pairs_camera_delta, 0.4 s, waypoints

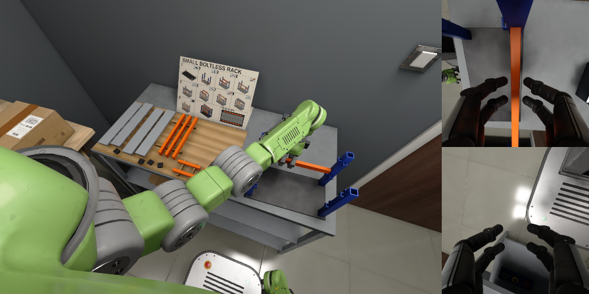R 250 660 891, 19 63 76, -98 9 17, 40, tips 18 -28 147, 18 28 147, -18 28 147, -18 -28 147. L 269 51 790, -1 59 81, 31 -77 56, 25, tips 18 21 146, 18 -21 147, -18 -21 146, -18 21 146. Base. Head 20 55. Camera 1625, 0 -57 -82

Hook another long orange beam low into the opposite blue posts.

R: position x=+0 y=+0 z=+0 rotation rx=+0.0 ry=+0.1 rz=+0.0 grip=+1 thumb thumb_x=+0 thumb_y=+0 thumb_z=+1 index index_x=+0 index_y=+0 index_z=+0 middle middle_x=+0 middle_y=+0 middle_z=+0 ring ring_x=+0 ring_y=+0 ring_z=+0 | L: position x=-7 y=-84 z=-112 rotation rx=+0.0 ry=-0.7 rz=-1.1 grip=+1 thumb thumb_x=+0 thumb_y=+0 thumb_z=+0 index index_x=+0 index_y=-1 index_z=+0 middle middle_x=+0 middle_y=+0 middle_z=+0 ring ring_x=+0 ring_y=+0 ring_z=+0 | base forward=+0 left=+0 turn_left=+0.0
